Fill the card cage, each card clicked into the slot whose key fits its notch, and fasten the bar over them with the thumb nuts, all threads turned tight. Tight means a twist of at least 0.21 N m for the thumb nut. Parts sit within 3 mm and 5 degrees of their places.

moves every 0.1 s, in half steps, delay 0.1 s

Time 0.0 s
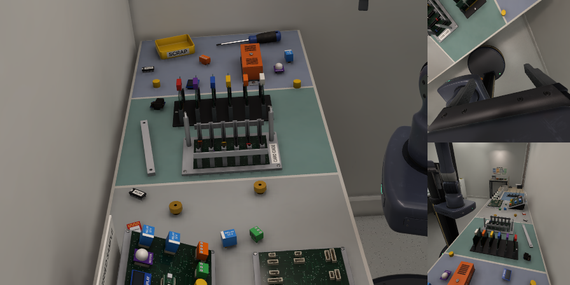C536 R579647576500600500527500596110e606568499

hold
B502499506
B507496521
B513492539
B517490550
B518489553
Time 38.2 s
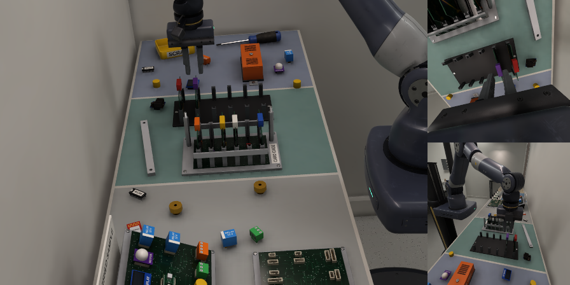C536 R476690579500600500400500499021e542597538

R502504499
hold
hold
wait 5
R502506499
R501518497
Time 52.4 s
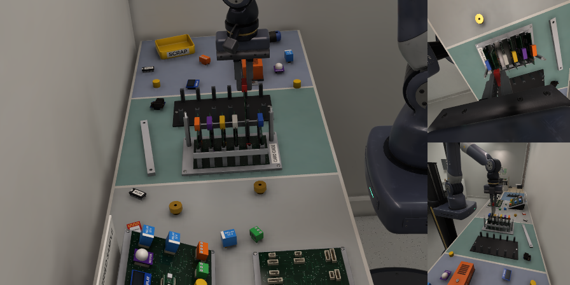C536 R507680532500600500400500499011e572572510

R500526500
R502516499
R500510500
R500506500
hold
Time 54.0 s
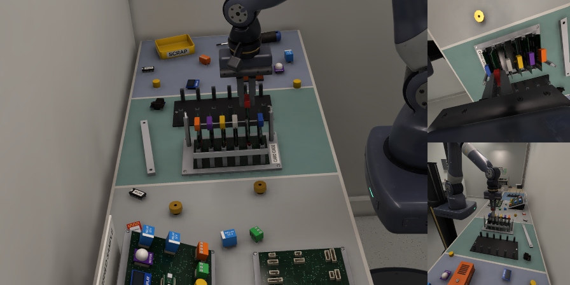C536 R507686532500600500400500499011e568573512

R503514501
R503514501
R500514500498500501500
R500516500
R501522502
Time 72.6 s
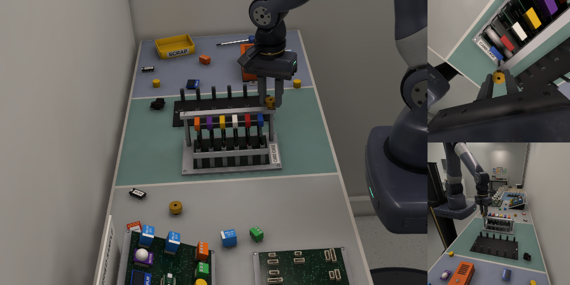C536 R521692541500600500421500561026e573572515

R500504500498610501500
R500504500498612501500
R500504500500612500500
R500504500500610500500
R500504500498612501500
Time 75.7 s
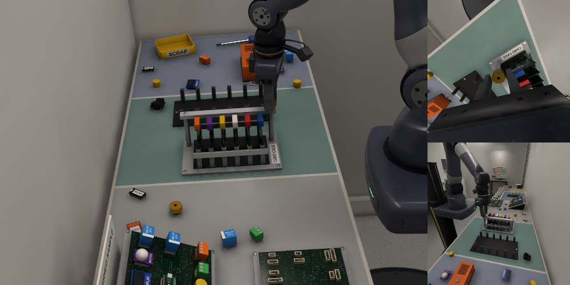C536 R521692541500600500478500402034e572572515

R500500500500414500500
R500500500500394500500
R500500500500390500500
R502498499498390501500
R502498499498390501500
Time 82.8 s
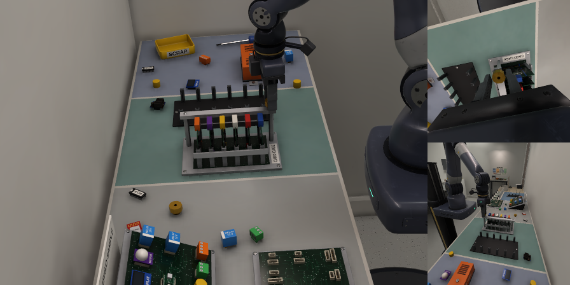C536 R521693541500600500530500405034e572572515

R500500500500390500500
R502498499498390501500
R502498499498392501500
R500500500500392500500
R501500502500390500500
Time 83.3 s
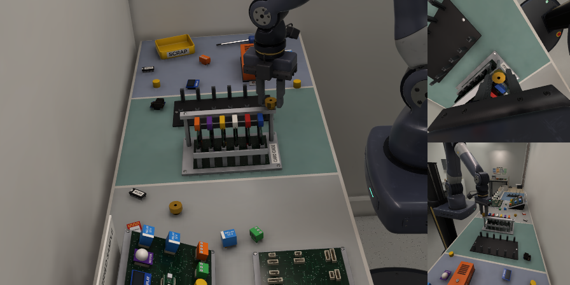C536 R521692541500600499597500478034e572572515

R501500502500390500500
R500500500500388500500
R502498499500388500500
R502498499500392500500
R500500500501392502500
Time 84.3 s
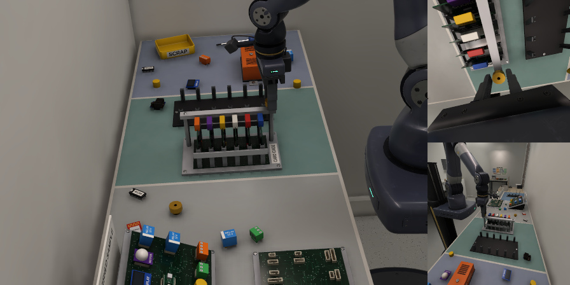C536 R521692541500600499471501596034e572572515

R503500501500390500500
R503500501500390500500
R500500500500390500500
R500500500501390502500
R500500500501390502500
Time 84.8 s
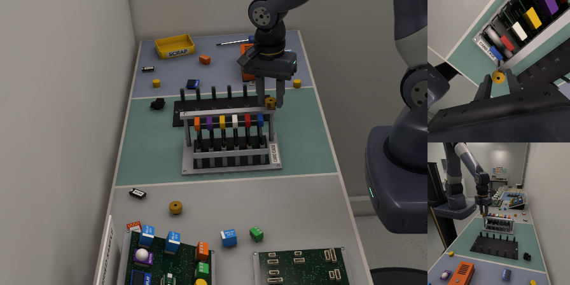C536 R521693541500600499403500523034e572572515

R502498499500390500500
R500498500500394500500
R500500500500418500500
R503502501500450500500
R502500499500476500500
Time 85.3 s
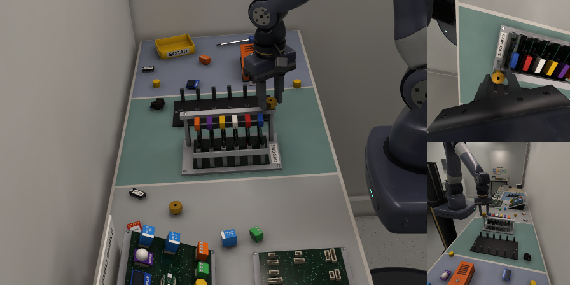C536 R521693541500600499417500444034e572572515

hold
R500500500
R501500502500500500491
hold
hold
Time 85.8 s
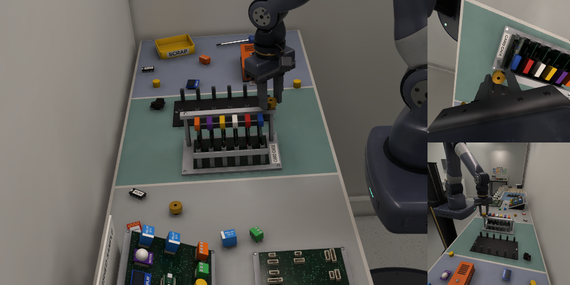C536 R521693541500600499419500442028e572572515

hold
R500500500500508500500
R500500500500546500497
R500500500500588500500
R500500500500608500500
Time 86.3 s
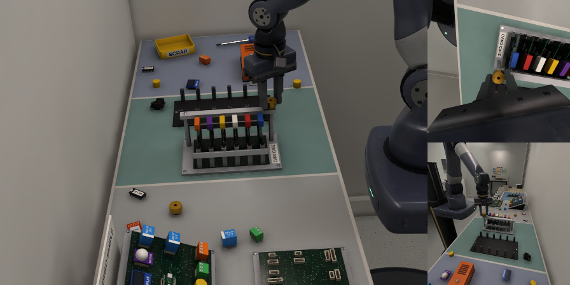C536 R521693541500600499404500473028e572572515

R500500500500608500500
R500500500500608500500
R500498500500610500500
R500498500500610500500
R500498500500610500500
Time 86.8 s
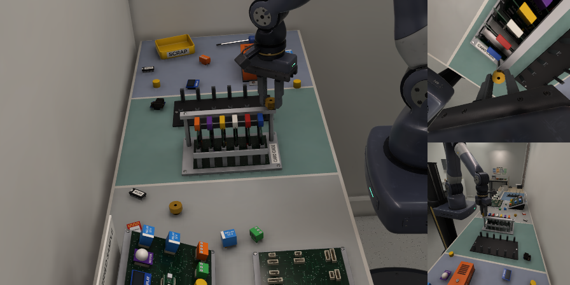C536 R521693541500600499427500569028e572572515

R500498500500610500500
R500498500500612500500
R500498500500612500500
R498498501500612500500
R498498501500608500500
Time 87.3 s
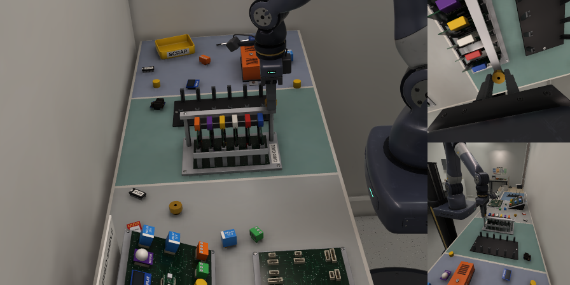C536 R521693541500600500524500597028e572572515

R498498501500610500500
R498498501500610500500
R498498501500608500500
R498498501500608500500
R500498500501610502500
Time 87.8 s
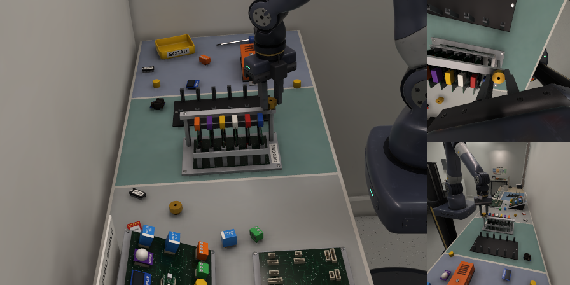C536 R521693541500600499596500529028e572572515

R501498502501612502500
R501498502500610500500
R501498502500610500500
R501498502500610500500
R501498502500610500500
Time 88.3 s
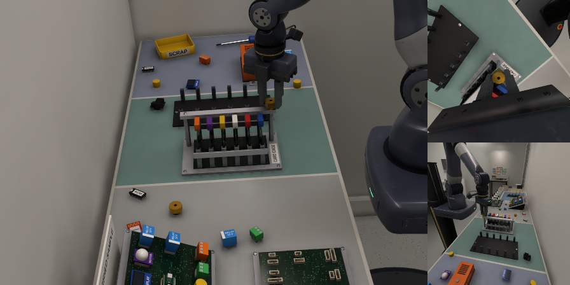C536 R521693541500600500573500431028e572572515

R501498502500610500500
R500498500500610500500
R500498500500606500500
R500498500500582500500
R500498500500552500500
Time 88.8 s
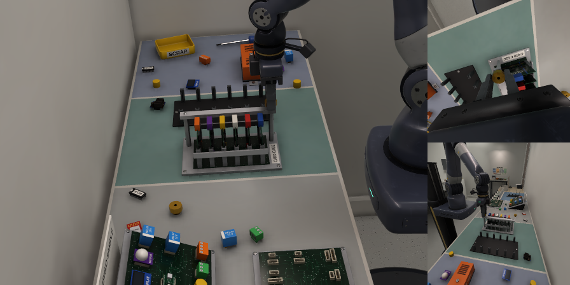C536 R521693541500600500486500401028e572572515

R500498500500524500500
hold
hold
R500498500500500500507
hold
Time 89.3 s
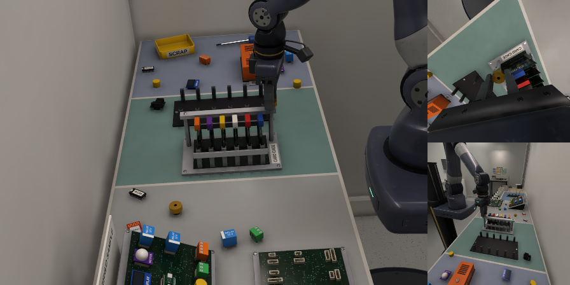C536 R521693541500600500476500403033e572572515

hold
hold
R503500501500492500500
R503500501500454500500
R502498499500414500500
R502498499500394500500
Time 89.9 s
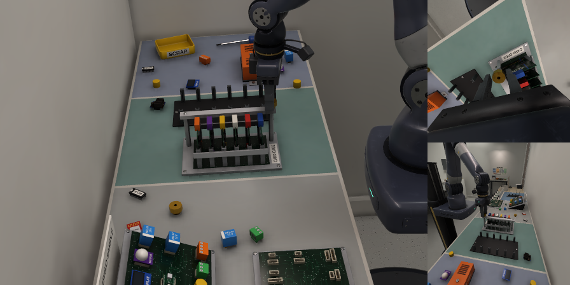C536 R521693541500600500500500400035e572572515

R500500500500390500500
R500500500500388500500
R500500500500390500500
R502500499500390500500
R503500501500392500500
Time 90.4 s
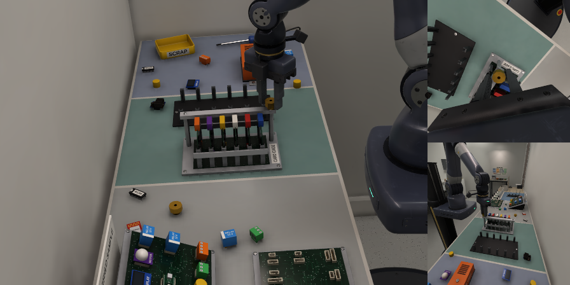C536 R521693541500600500586500449035e572572515

R501498502500390500500
R500498500500390500500
R500500500500390500500
R502500499500390500500
R500500500500390500500
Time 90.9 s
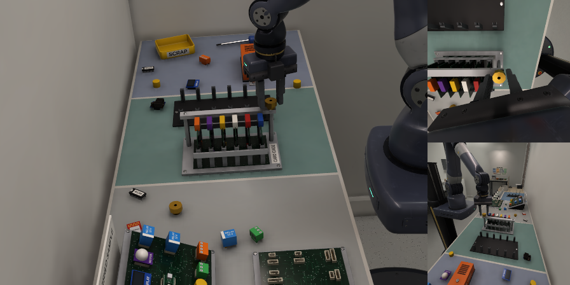C536 R521693541500600500587500549035e572572515

R500498500500390500500
R501500502500390500500
R503500501500390500500
R502500499500390500500
R500498500500392500500
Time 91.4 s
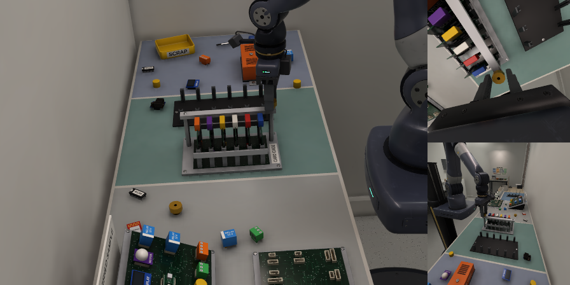C536 R521693541500600499502501600035e572572515

R500498500500390500500
R500500500500390500500
R502500499500390500500
R502500499500390500500
R501500502500390500500
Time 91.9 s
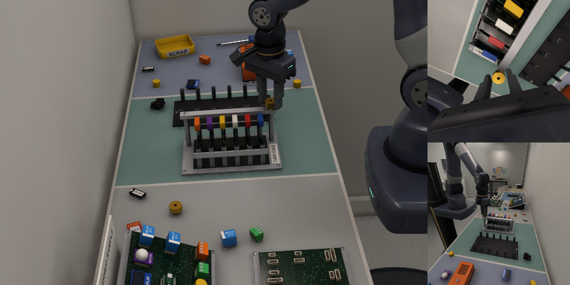C536 R521693541500600499415501552035e572572515

R501500502501388502500
R500498500501390502500
R502498499500394500500
R500500500500420500500
R500502500500450500500
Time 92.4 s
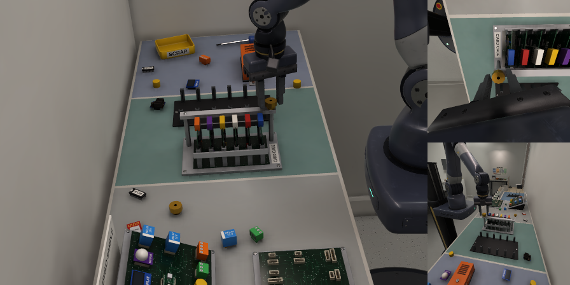C536 R521693541500600499410500456035e572572515

R502500499500476500500
hold
hold
R501500502500500500490
hold
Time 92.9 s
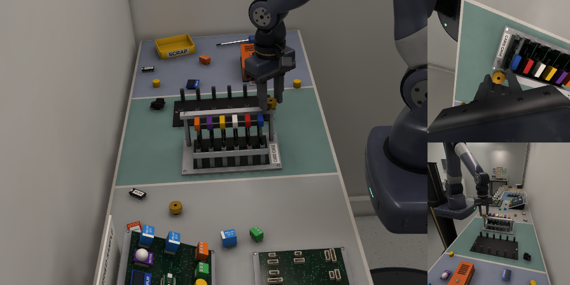C536 R521693541500600499419500442035e572572515

R500500500
hold
R500500500500508500500
R500500500500546500500
R500500500500588500500
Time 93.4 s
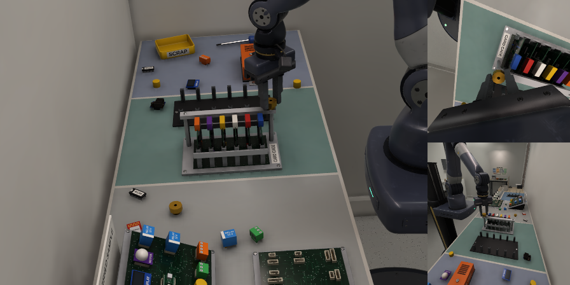C536 R521693541500600499415500447027e572572515

R500500500500606500500
R500500500500608500500
R500500500500612500500
R500500500500612500500
R500500500500610500500
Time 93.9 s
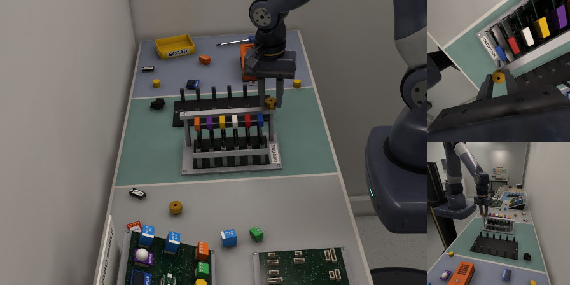C536 R521693541500600499410500544027e572572515

R500500500500610500500
R500500500500610500500
R500500500500610500500
R500500500500610500500
R498500501500610500500
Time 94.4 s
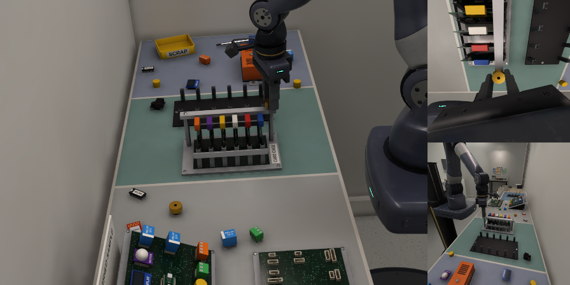C536 R521693541500600500492500600027e572572515

R498500501500610500500
R498498501498610501500
R498498501498612501500
R498498501500612500500
R500498500500608500500
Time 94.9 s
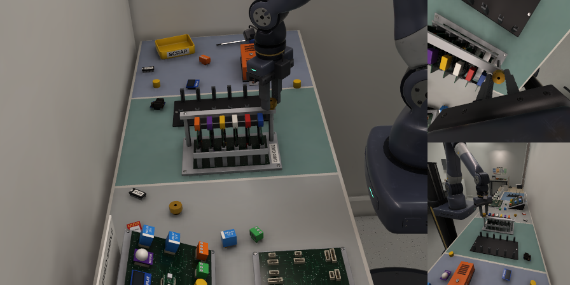C536 R521693541500600499582500557027e572572515

R500498500500610500500
R500498500500610500500
R500498500500610500500
R500498500500610500500
R501498502500610500500
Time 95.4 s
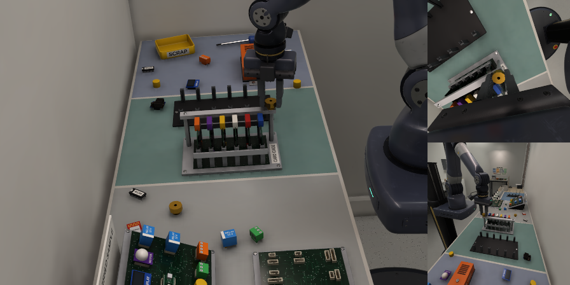C536 R521693541500600499590500457027e572572515

R501498502500608500500
R500498500500610500500
R500498500500610500500
R500498500500606500500
R500498500500580500500
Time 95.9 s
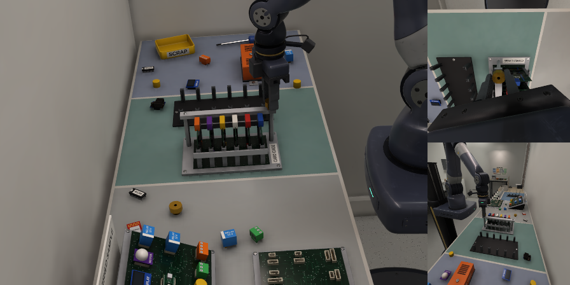C536 R521693541500600499509499400027e572572515

R500498500500552500500
R500498500500526500500
hold
hold
R500498500500500500507
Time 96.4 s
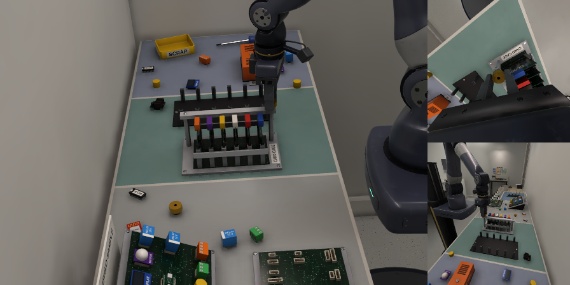C536 R521693541500600499475499403027e572572515

hold
hold
hold
R503500501500492500500
R503500501500458500500
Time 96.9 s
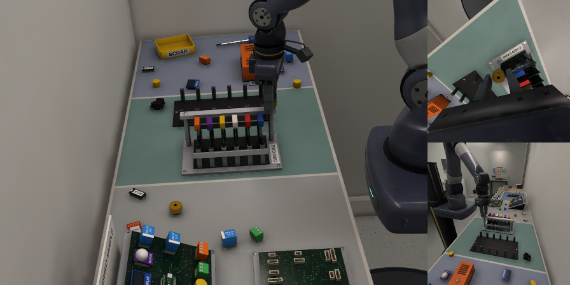C536 R521693541500600500476500403034e572572515

R502500499500420500500
R500500500500400500500
R500500500500392500500
R500498500500388500500
R502498499500388500500
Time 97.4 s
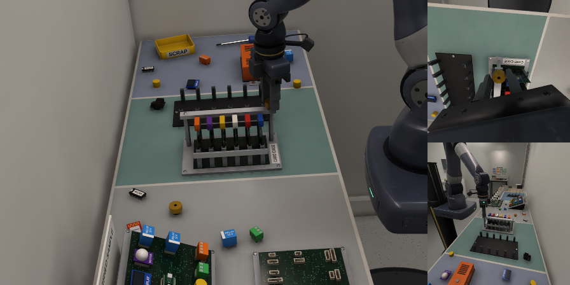C536 R521693541500600499554500416034e572572515

R502500499500390500500
R502500499500392500500
R501500502500390500500
R501500502500388500500
R500500500500392500500
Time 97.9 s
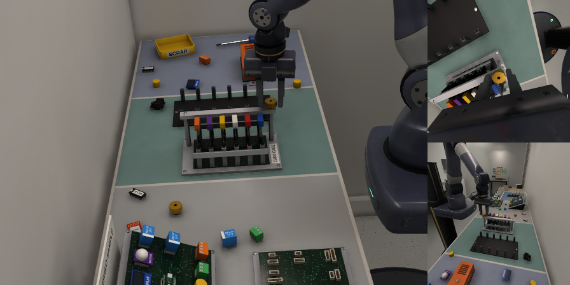C536 R521693541500600500600500506034e572572515

R500498500500392500500
R502498499500388500500
R502500499500390500500
R500500500500390500500
R500500500500390500500
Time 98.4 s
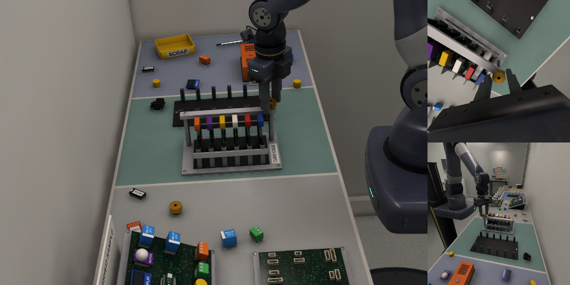C536 R521693541500600500546500589034e572572515

R501500502500390500500
R503500501500388500500
R500498500500390500500
R500498500500396500500
R500500500500420500500
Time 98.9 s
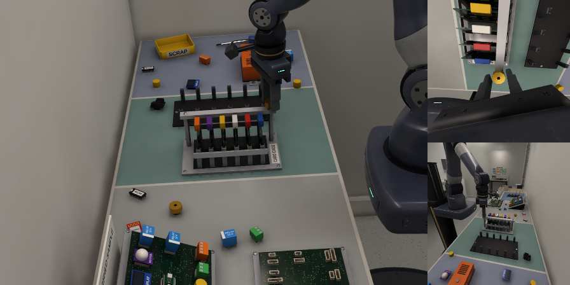C536 R521693541500600499446501584034e572572515

R502502499500450500500
R502502499500474500500
hold
hold
R501498502500500500490
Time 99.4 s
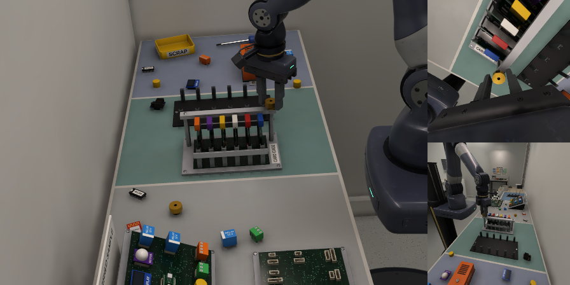C536 R521693541500600499421501562034e572573515

hold
hold
hold
R500500500501508502500
R500500500501544502500
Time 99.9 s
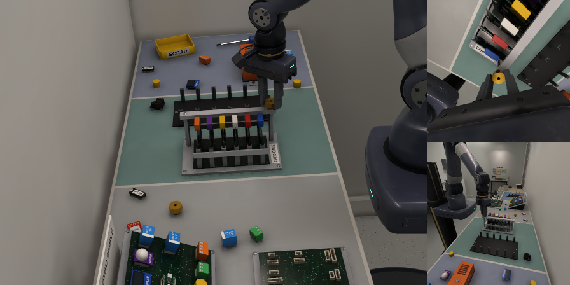C536 R521693541500600499422501562028e572572515

R500500500500582500500
R500500500500602500500
R500500500500608500500
R500500500500610500500
R500500500500610500500
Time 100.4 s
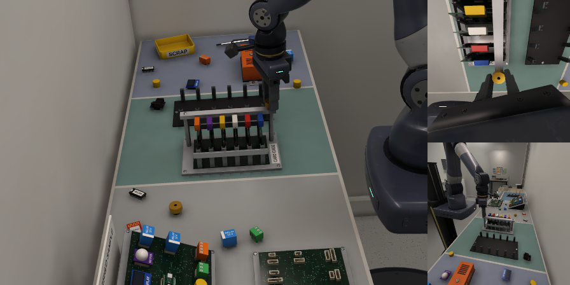C536 R521693541500600500493500600028e572572515

R500500500500610500500
R500498500500612500500
R500498500500612500500
R500498500500610500500
R500498500500610500500
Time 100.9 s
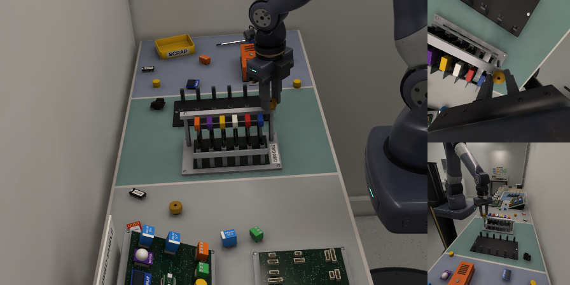C536 R521693541500600500583500556028e572572515

R500498500500610500500
R500498500500610500500
R500498500500610500500
R500498500500610500500
R500498500500612500500
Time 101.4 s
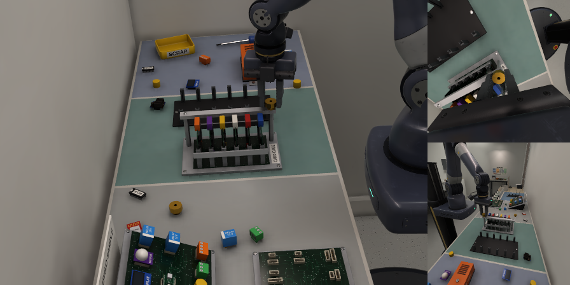C536 R521693541500600500590500457028e572572515

R501498502500612500500
R500500500500496500500
R500500500500448500500
hold
hold
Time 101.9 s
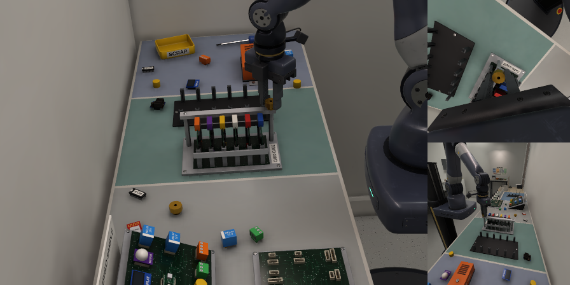C536 R521693541500600500574500433027e572572515

hold
R501500502500500500490
R501500502500500500490
R501500502500500500490
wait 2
R501500502500508500500
R501500502500520500500
